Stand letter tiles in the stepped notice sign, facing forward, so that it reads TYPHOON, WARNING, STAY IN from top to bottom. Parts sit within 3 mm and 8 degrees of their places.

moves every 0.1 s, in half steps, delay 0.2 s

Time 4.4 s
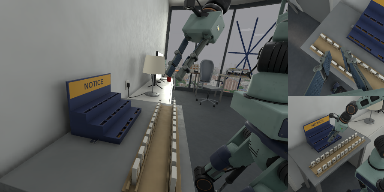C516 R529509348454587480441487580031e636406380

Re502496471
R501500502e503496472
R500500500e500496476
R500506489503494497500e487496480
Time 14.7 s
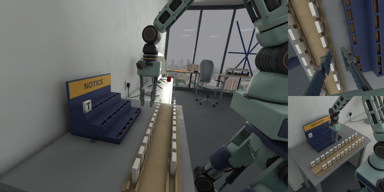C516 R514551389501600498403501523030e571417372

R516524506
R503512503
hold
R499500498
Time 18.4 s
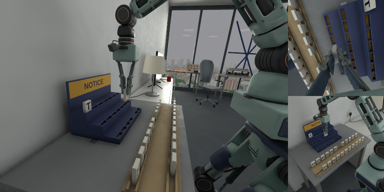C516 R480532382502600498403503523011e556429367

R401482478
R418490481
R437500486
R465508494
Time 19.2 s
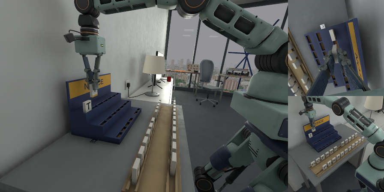C516 R453530376502600498403502523011e539453368

R500520500
R499540498
R499550498
R500546500
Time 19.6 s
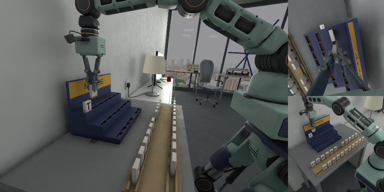C516 R453532376502600498403502523011e538454368

R501542502
R498532501
R500522500
R500514500
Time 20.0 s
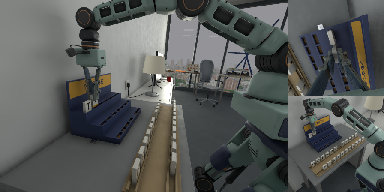C516 R453542376502600498403502523011e537457368

R500506500
hold
hold
R500502500500500500519
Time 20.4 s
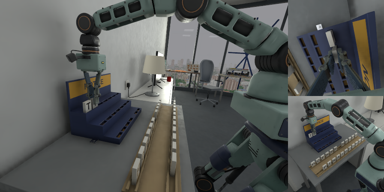C516 R453545376501600498403502523011e537457368

hold
hold
hold
hold
hold
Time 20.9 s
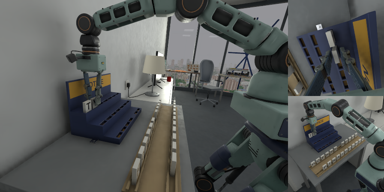C516 R453545376501600498403502523030e537457368

R500488500
R500466500
R508444494
R521436484
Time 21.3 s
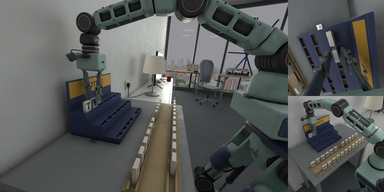C516 R453542376501600498403502523030e538456368

R543440468
R567456453e557410465
R580476443
R583492440
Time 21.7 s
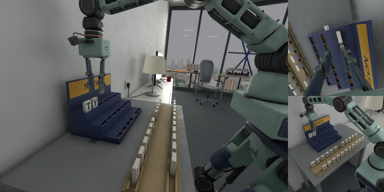C516 R462530370501600498403501523030e546440363

R584502442
R586508441
R587514438
R585520439
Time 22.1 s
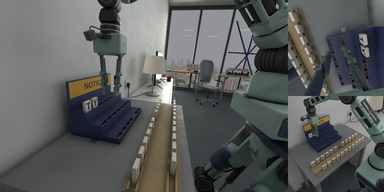C516 R480529357501600499403501523030e560425357

R583522440
R581526441
R580530443
R580532443
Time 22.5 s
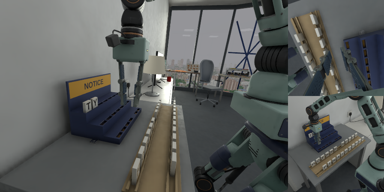C516 R499534343501600499403501523030e571417352

R580536443497500499500
R577540442
R573546447
R570554450
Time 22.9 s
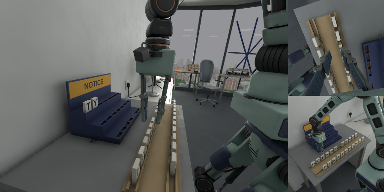C516 R516542331501600498403501523030e578414349

R557554460e498508470
R538550472
R520540485
R507526495
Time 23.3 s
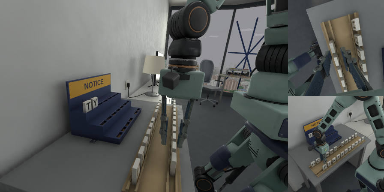C516 R528554322501600498403501523030e578415343

R502512499
hold
hold
R500500500
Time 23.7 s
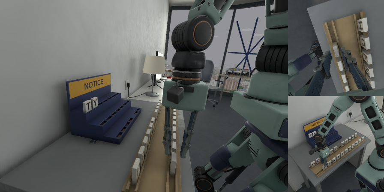C516 R529557322501600498403502523030e576416342

hold
R500508500
R498522501
R498532501
R500534500
R500528500
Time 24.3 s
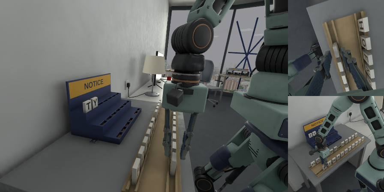C516 R529560322501600498403502523030e573418341

R500520500
R500512500
hold
hold
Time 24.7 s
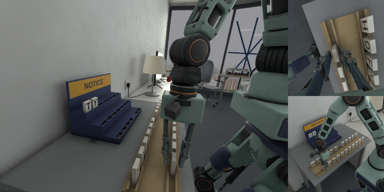C516 R529566322501600498403502523030e570421339

R500500500500500500470
hold
hold
hold
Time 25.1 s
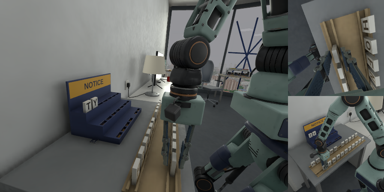C516 R529566322501600498403502523024e570421339

hold
hold
hold
hold
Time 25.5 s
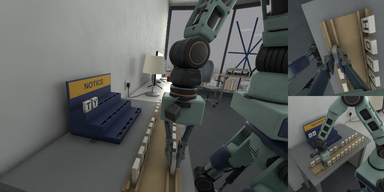C516 R529566322501600498403502523011e570421339

R500474500
R500444500
R501422502
R495414504
R476420521
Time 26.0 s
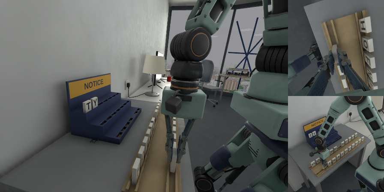C516 R529558322501600498403502523011e577416343

R455438541
R433452557
R422458567
R422464571
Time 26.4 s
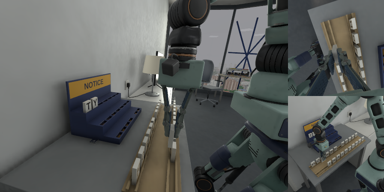C516 R522542328501600498403502523011e581412349

R421468574e469514514
R419472574
R416474573
R416476573
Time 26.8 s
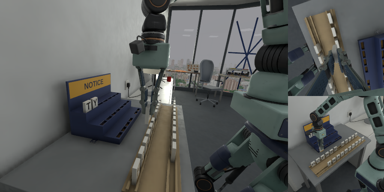C516 R505534343502600497403502523011e574415353

R418478573
R418480573
R418482573
R417484575
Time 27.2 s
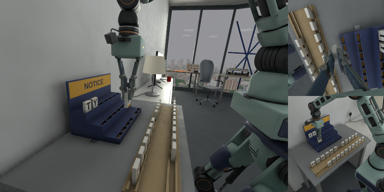C516 R487529359502600497403503523011e563423359

R417488575
R415492574
R417498571
R433508557
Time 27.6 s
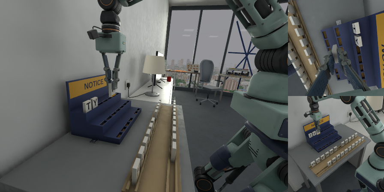C516 R469526376502600497403503523011e549436367

R452516540
R472516521
R488514507
R498508501
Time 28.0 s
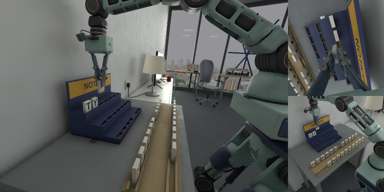C516 R456528387502600497403502523011e540451373

hold
hold
hold
hold
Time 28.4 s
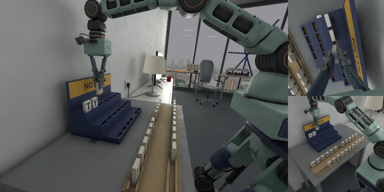C516 R455530387501600497403502523011e540451373

R500518500
R500538500
R500550500
R500550500
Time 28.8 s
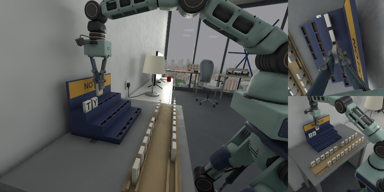C516 R455534387501600497403502523011e540452373

R500542500
R501532502
R500520500
R500514500
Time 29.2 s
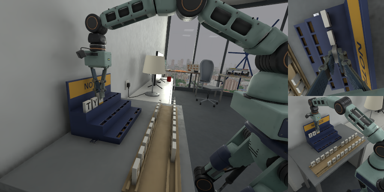C516 R455543387501600497403502523011e539455373

R500508500
hold
hold
R500500500502500499519
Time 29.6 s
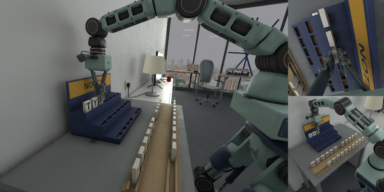C516 R455545387501600497403501523011e538455373

hold
hold
hold
hold
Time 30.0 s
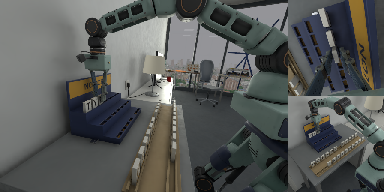C516 R455545387501600498403502523030e538455373

hold
R502488499
R502466499
R505446491
R514436477e520458480
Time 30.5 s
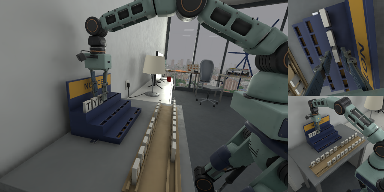C516 R455542387501600498403502523030e539454373

R530448454e531440467
R544468431e541430458
R553490416e545434454
R558504412e544444455
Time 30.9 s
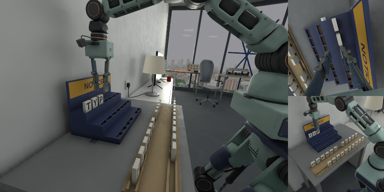C516 R461531378501600498403501523030e545441366

R558514414e541454458
R557520414e535462461
R554524413e532470462
R554528413e528476464
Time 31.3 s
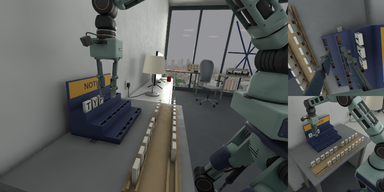C516 R474533358501600499403501523030e555430357

R555534415e526482465
R554536418e523486464
R553536416
R553538416
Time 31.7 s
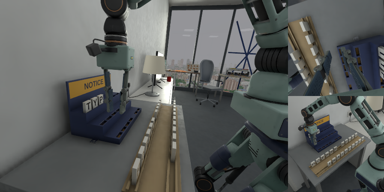C516 R486541340501600499403501523030e561426348

R554542418
R551546421
R544544431
R534540448
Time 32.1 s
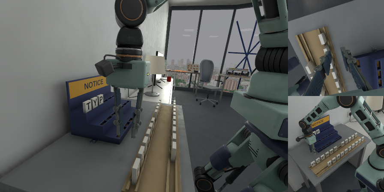C516 R498550322501600499403502523030e564425340

R521530469
R508520488
R500512496
hold
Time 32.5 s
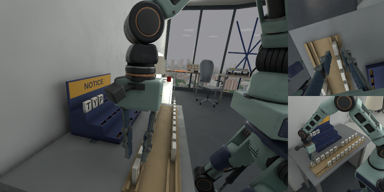C516 R503557314502600499403502523030e563427336

R500500500
hold
hold
R500514500
